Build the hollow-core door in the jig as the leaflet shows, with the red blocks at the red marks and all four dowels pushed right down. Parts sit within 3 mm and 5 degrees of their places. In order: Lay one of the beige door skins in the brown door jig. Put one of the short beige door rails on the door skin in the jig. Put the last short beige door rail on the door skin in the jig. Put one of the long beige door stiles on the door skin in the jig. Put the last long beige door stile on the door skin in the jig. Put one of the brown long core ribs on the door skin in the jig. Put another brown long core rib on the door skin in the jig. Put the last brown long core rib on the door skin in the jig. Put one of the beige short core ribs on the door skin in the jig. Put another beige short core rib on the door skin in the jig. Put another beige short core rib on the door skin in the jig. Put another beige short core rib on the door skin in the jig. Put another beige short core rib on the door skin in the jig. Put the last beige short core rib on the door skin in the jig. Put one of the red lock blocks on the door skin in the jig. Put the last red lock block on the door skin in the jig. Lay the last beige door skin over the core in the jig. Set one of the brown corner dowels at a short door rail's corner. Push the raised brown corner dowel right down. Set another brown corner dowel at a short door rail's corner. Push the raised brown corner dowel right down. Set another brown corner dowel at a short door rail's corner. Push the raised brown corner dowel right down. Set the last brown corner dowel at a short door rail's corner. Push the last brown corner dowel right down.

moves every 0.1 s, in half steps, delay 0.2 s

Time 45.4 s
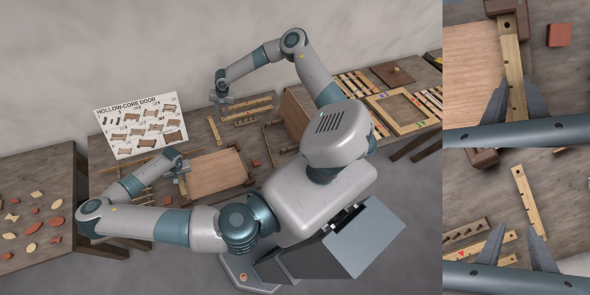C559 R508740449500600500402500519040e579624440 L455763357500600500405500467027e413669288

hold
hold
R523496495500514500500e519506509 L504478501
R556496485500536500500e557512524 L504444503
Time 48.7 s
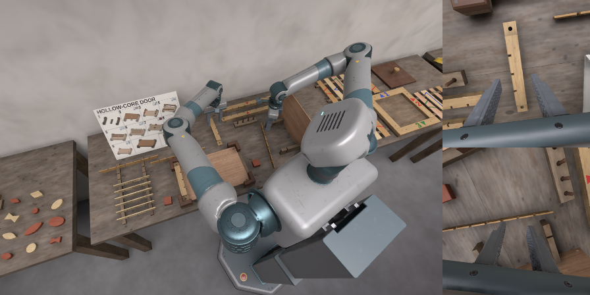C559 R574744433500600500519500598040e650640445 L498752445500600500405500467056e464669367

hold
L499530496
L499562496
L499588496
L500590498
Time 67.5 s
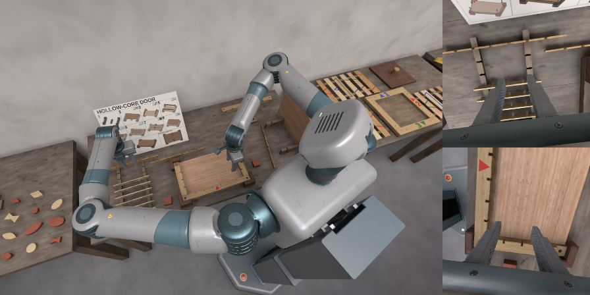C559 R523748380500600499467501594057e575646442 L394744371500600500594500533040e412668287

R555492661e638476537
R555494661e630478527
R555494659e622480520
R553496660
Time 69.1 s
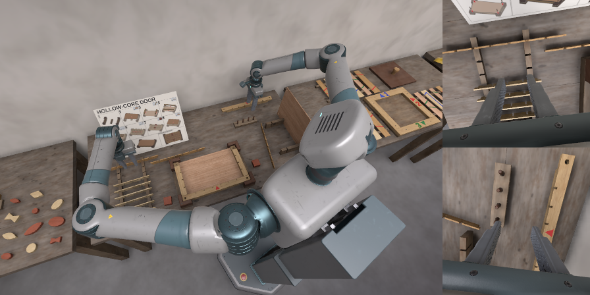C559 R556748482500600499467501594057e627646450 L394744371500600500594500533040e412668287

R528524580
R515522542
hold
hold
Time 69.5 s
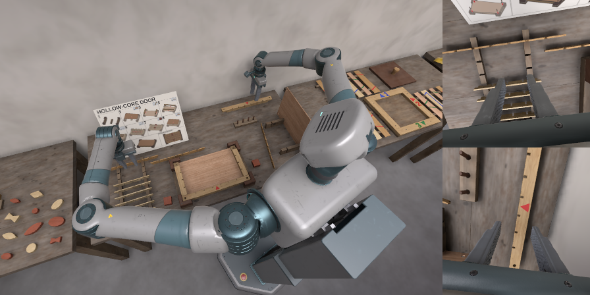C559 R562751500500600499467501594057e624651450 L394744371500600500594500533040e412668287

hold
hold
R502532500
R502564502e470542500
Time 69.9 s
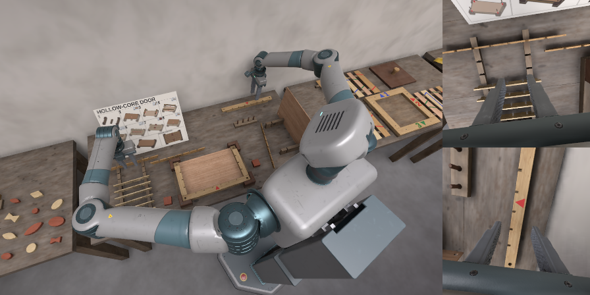C559 R563752501500600500467500594057e624652450 L394744371500600500594500533040e412668287

R502590502e464558497
R500590502e464560495
R502572500e473550494
R502550498e478536495
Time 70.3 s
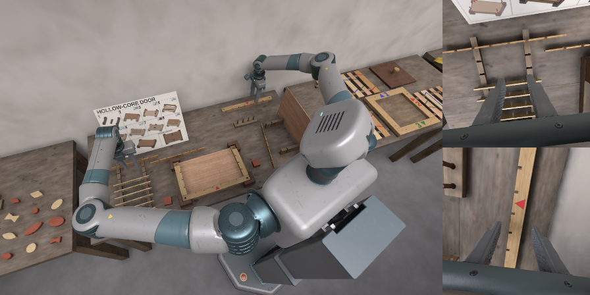C559 R563762502500600500467500594057e620659450 L394744371500600500594500533040e412668287

R503526496
hold
hold
R500498498500500500460
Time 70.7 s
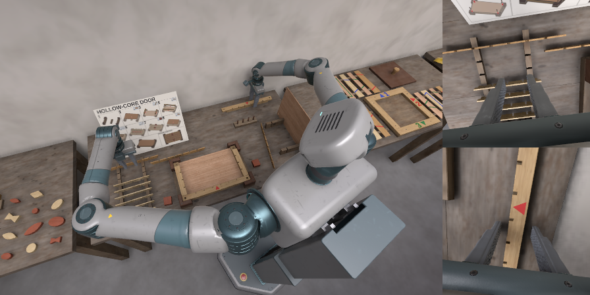C559 R563770502500600500467500594057e618663450 L394744371500600500594500533040e412668287

R500498498500500500460
R502498498500500500460
R502498498500500500473
hold
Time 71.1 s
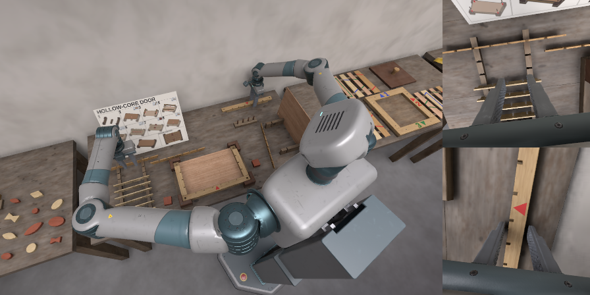C559 R563770502500600500467500594027e618663450 L394744371500600500594500533040e412668287

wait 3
R502464498
R501428496
R495394489
R487384474e522430503
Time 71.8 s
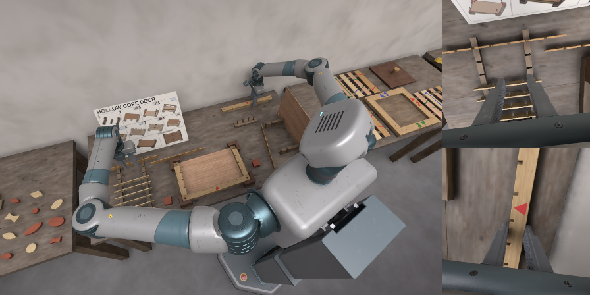C559 R563767502500600500467500594028e619660450 L394744371500600500594500533040e412668287

R464406437e514434502
R441436401e498448500
R422464371e484464500
R414478359e468468500
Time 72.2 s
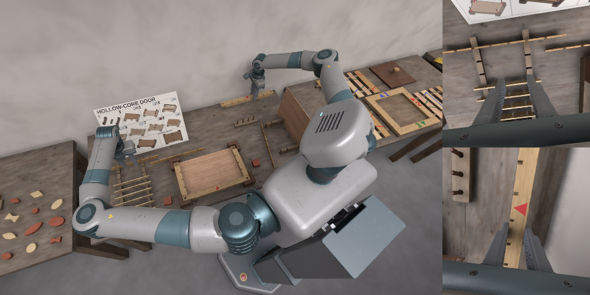C559 R558751495500600500467500595028e623649450 L394744371500600500594500533040e412668287

R411484353e456478500
R411488351e446478499
R413492351e436484497
R413492351e426488496
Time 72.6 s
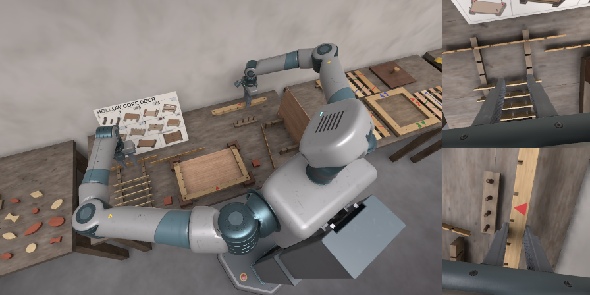C559 R544749473501600501467500595028e618645450 L394744371500600500594500533040e412668287

R411494353e416490493
R411496351500500502500e405494489
R411500351e399502486
R413500351e393504482
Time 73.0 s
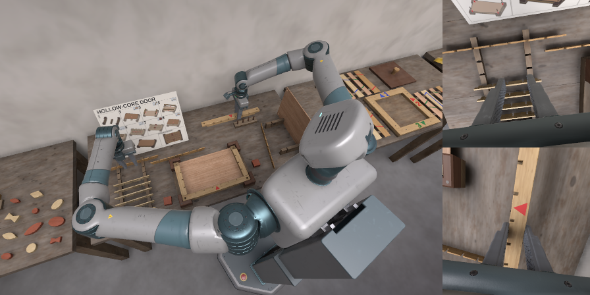C559 R529748450501600501467500595028e606642450 L394744371500600500594500533040e412669287

R413504351e382506474
R413506353e377510467
R413508353e376514461
R412506355e377520455
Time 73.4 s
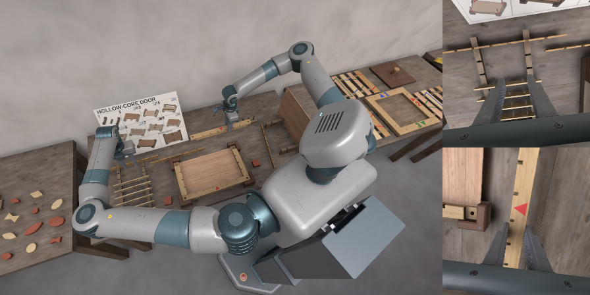C559 R517749429500600501467499595028e593642448 L394744370500600500594500533040e412668287

R420508362e382518450
R428510377e394522449
R449518411e424524462
R469526445e449528473
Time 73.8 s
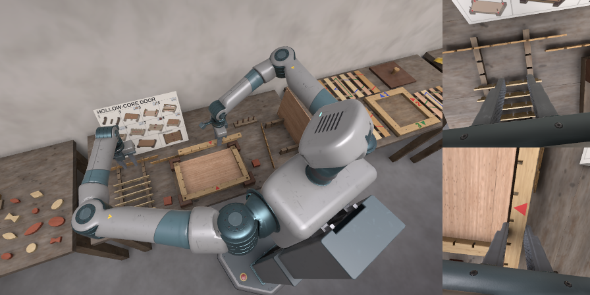C559 R502750407500600501467499595028e573644441 L394744370500600500594500533040e412668287

R487522476
hold
R503504496
hold
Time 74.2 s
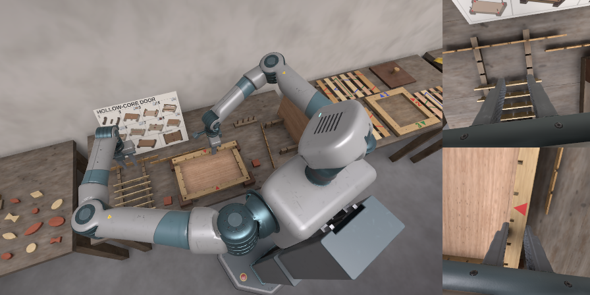C559 R497754398500600500467500595028e562647436 L394744371500600500594500533040e412668287

hold
hold
R502502500
R502506502500500500500
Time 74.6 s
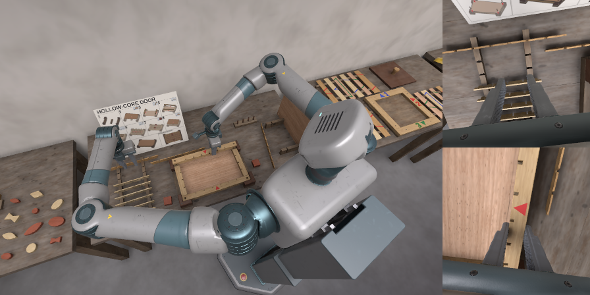C559 R497754398500600500467500595028e562648436 L394744370500600500594500533040e412668287

R502514502
R502518500
R502526500
R502530498
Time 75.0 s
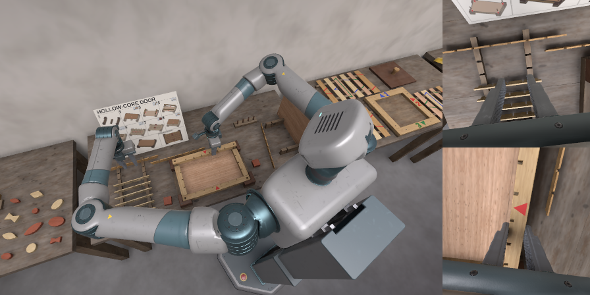C559 R497756398500600500467500595028e562649436 L394744370500600500594500533040e412668287

R502536500
R502534500
R504524501500500498500
hold
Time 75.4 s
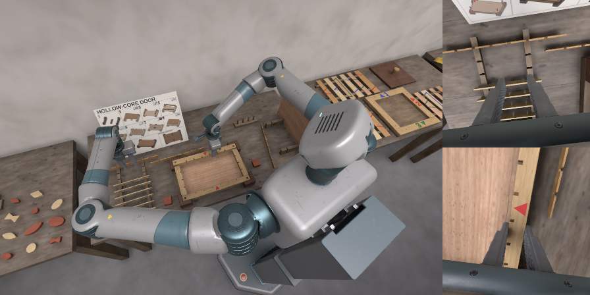C559 R497761398499600500467500595028e562653436 L394744371500600500594500533040e412668287

R502510500
hold
hold
R502496500
R502482500
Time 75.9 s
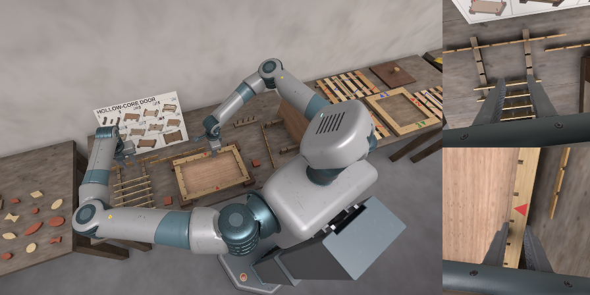C559 R497762398500600500467500595028e562654435 L394744370500600500594500533040e412668287

R502466500
R502452500e498466500
R502448500
R504452501
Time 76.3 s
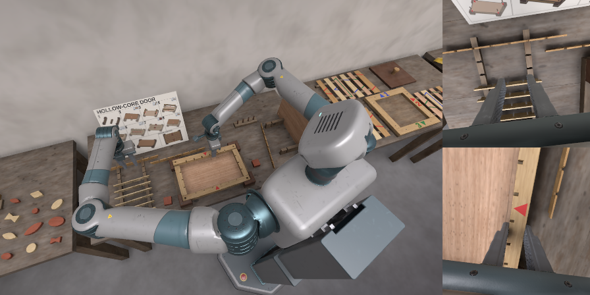C559 R496759398501600500467500595028e562652436 L394744371500600500594500533040e412668287

R504466501
hold
hold
hold
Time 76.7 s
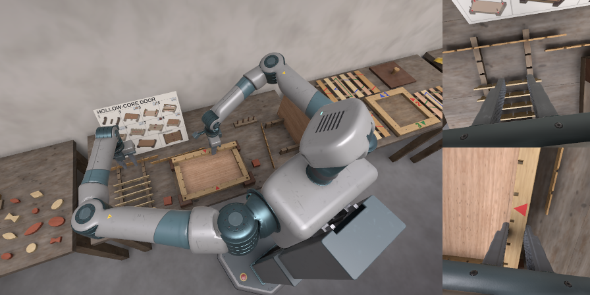C559 R497753398500600500467500595028e562647436 L394744370500600500594500533040e412668287

hold
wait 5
R504498499501500496500
R504500499503500492500
R504506499503500492500
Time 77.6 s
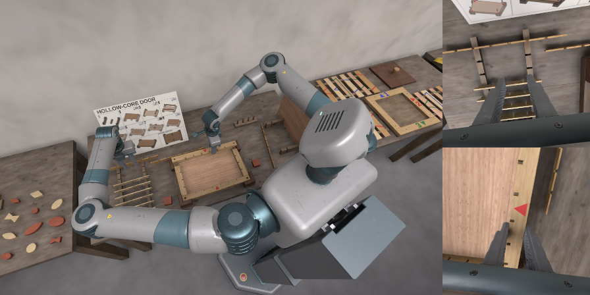C559 R497753398501600500467500595028e562647436 L394744371500600500594500533040e412668287

R504512499503500494500
R504520499
R504524501
R504532501
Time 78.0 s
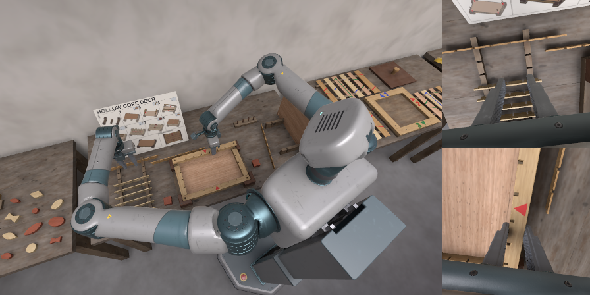C559 R497754398505600502467500595028e560648434 L394744370500600500594500533040e412668287

R502536500
R502538498
R502536498
R502524500
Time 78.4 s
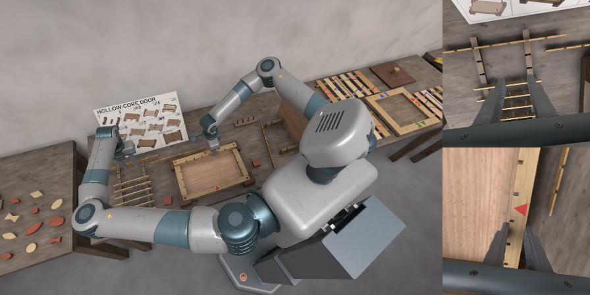C559 R497759398505600502467500595028e559651434 L394744370500600500594500533040e412668287

hold
hold
hold
R502500500500500498512
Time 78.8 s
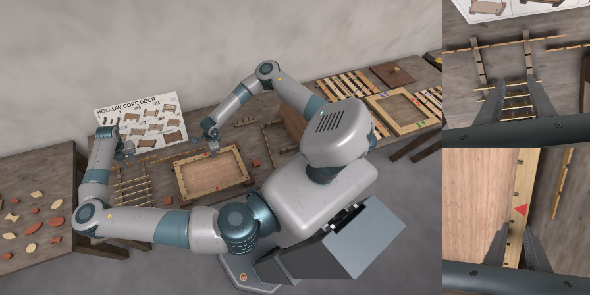C559 R497763398504600501467500595028e559654434 L394744371500600500594500533040e412668287

hold
hold
hold
R504492499e494492497
R504464499
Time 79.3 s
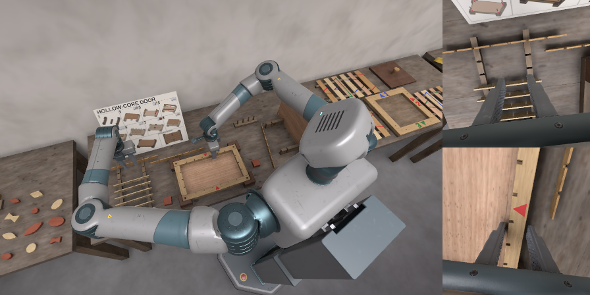C559 R497764398505600501468500595040e559655433 L394744371500600500594500533040e412668287

R496432499500500500490
R465412503500500502500
R431414505
R388438507499500504500e443484458
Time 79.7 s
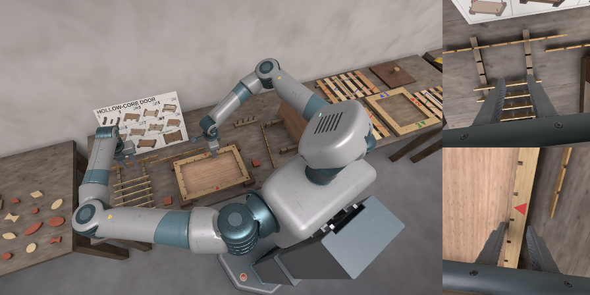C559 R497760398505600502467500595038e559651434 L394744371500600500594500533040e412668287

R359462511499500506500e421512441
R343486513497500508500e407532427
R345500514
R375514512499500506500
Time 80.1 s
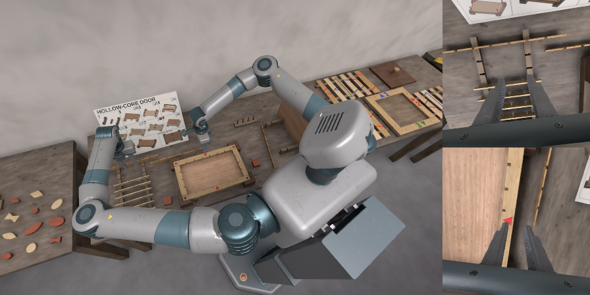C559 R482749400504600501467500595030e552647429 L394744370500600500594500533040e412668287

R416524507
R457522504
R484514502501500504500
R496504501
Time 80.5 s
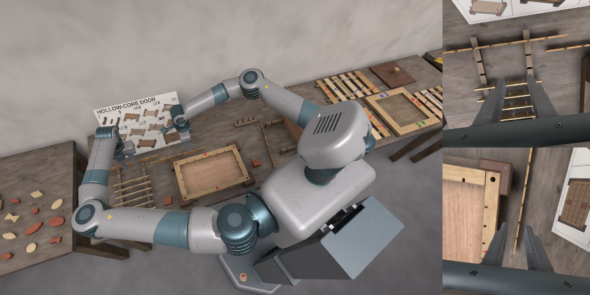C559 R459751402502600500467501595030e538655416 L394744371500600500594500533040e412668287

hold
hold
hold
R502532500
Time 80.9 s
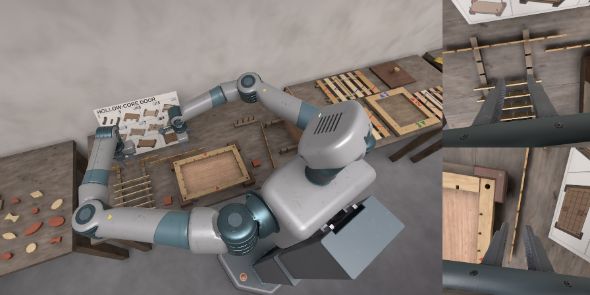C559 R458752402500600500467500595030e538656416 L394744371500600500594500533040e412668287

R502564502
R502588502
R502590502e490564472
R502572500
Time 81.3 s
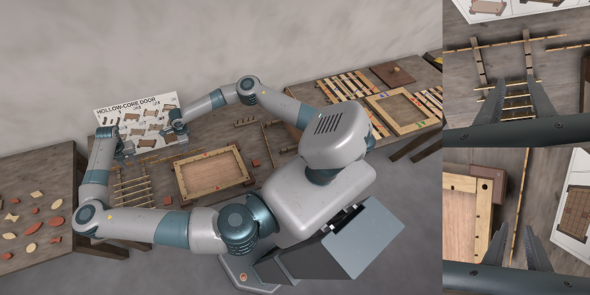C559 R458758402500600500467500595030e537659415 L394744370500600500594500533040e412668287

R504550499
R504526499
hold
hold
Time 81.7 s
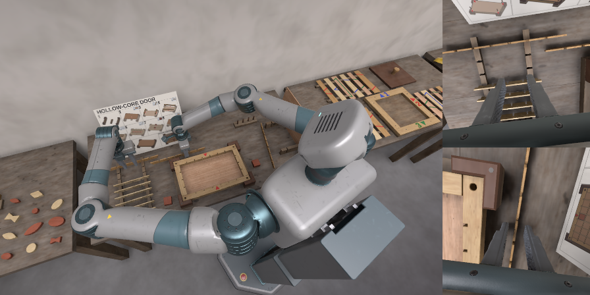C559 R458770402500600500467500595030e536668412 L394744370500600500594500533040e412668287

R502498500500500502470
hold
hold
R504498499500500500500
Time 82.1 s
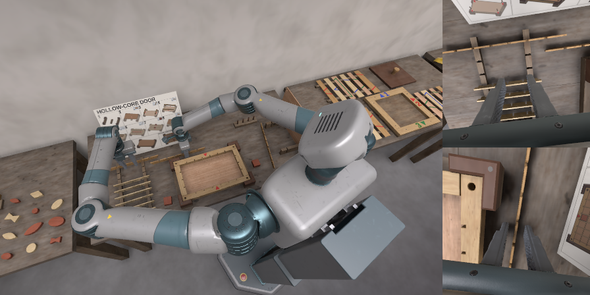C559 R458770403500600500467500595003e536668412 L394744371500600500594500533040e412668287

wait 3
R502464498
R504432499
R510398497
R523388491e520424533
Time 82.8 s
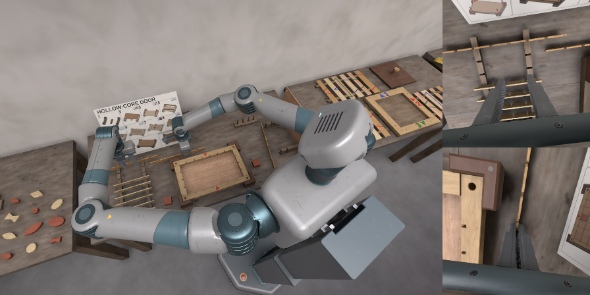C559 R458768403500600500467500595003e537666413 L394744371500600500594500533040e412668287

R562404476e538420549
R600430461e556426562
R632460449e570438568 Le501502510
R649480441e570450562
